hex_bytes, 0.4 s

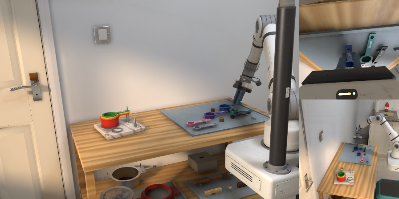R 457 523 1682, -40 90 -15, 33 0 -94, 19. Base. Camera 571, -2 27 96, 100 6 0

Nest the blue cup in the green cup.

74C7F66DB800800800E67800800800
